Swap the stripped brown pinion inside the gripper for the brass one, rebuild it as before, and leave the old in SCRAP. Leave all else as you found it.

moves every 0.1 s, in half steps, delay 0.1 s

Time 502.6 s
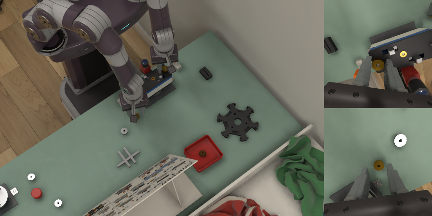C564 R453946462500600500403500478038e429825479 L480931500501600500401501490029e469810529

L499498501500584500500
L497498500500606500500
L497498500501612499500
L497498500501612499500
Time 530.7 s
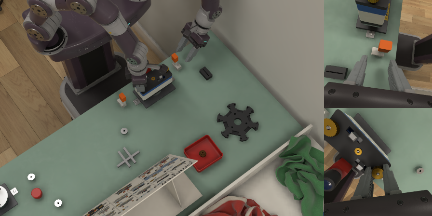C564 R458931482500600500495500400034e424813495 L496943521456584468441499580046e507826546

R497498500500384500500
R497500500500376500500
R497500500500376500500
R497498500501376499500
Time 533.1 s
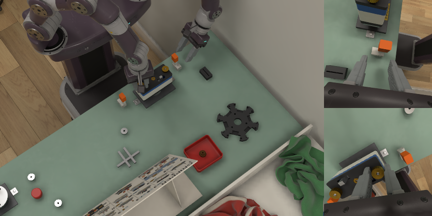C564 R458931482500600500414500449029e424814495 L496943521456584468441499580046e507826546

R497498500500426500500
R497498500499472499500
hold
hold
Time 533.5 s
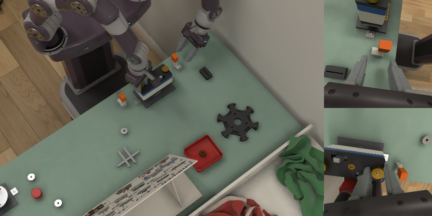C564 R458931482500600499444500417029e424813496 L496943521456584468441499580046e507826546

R499500501
hold
R497498500500524500471
R497498500500566500500
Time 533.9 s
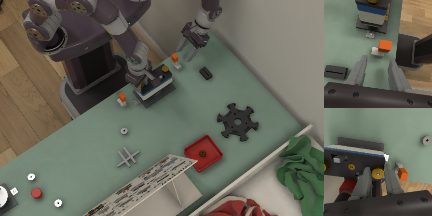C564 R458931482500600499442500418027e424814495 L496943521456584468441499580046e507826546

R497498500500598500500
R497498500500610500500
R497498500500612500500
R497498500500610500500
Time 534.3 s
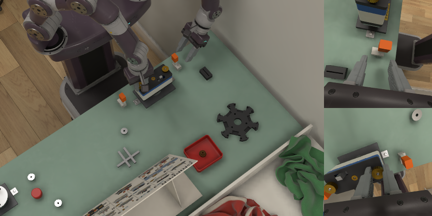C564 R458931482500600500404500474024e424814495 L496943521456584468441499580046e507826546

R497498500500610500500
R497498500499610501500
R496498501499612501500
R496498501500612500500
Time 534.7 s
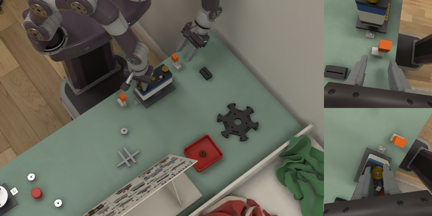C564 R458931482500600500414500551024e424814495 L496943521456584468441499580046e507826546

R496498501500612500500
R496498501500610500500
R496498501499610501500
R496498501499610501500
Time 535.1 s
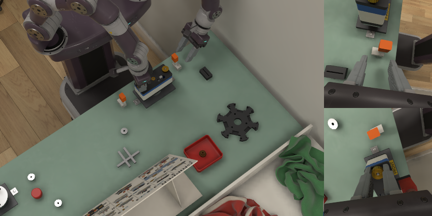C564 R458931482500600500477500597024e424814495 L496943521456584468441499580046e507826546

R496498501500604500500
R496498501500590500500
R496498501500580500500
R496498501500578500500
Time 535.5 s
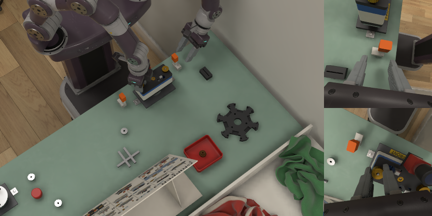C564 R458931482500600500545500589024e424814495 L496943521456584468441499580046e507826546

R496498501500566500500
R497498500500474500500
hold
hold
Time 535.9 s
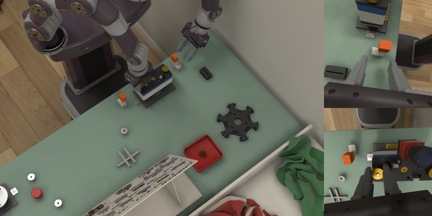C564 R458931482500600501555500583024e424814495 L496943521456584468441499580046e507826546

hold
hold
R497498500500500500510 L494504497
R497496500500500500506 L489512491
R497486500 L484522488499498499500
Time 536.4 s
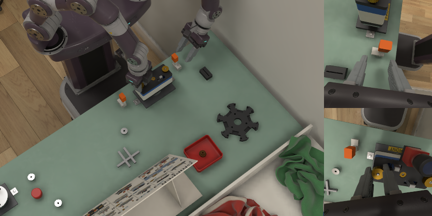C564 R458931482500600501554500584034e424814495 L496943521456584468441499581046e507827545

R497474500499502499512 L478528485
R492462500500510497500 L479530486
R483460496504520496500 L482526489
R469470487509538492500 L488518492
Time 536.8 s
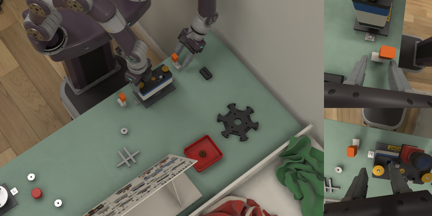C564 R457926482501600501557499582046e419809496 L492950518457584468440500580046e507833541

R458486481512554489500 L492510494499500499460
R453500481517566489500 L494504497500500500460
R455508484520572490500 L497498500500498500463
R458512484523574490500 L499488501
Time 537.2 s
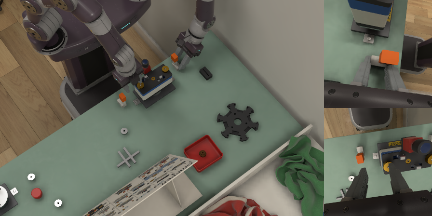C564 R449923478511599509585486552046e410807492 L491952517456584468440500580032e507834540

R462514486524572491500 L499474501
R464516487527574494500 L501450499
R465518486530572497500 L502430496500502500500
R465522486533572497500 L499412487
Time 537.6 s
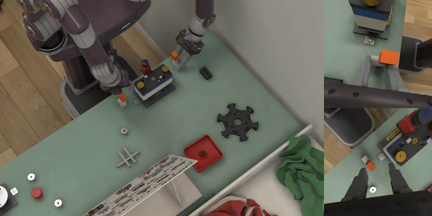C564 R441927475523596518597477498046e404810486 L491945516457584467439501580032e503826542

R467524487534570499500 L494402473
R468530489535570500500 L478404455
R471536492537566502500 L462414440499502501500
R479542495535558503500 L447436432
